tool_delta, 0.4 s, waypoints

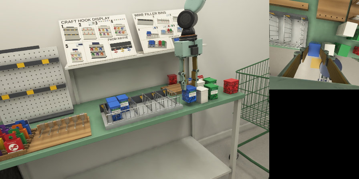R 269 297 874, 0 100 0, 95 0 32, 55. Base. Camera 425, -4 32 95, 99 12 0

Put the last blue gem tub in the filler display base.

R503466420500500500487 B500500500
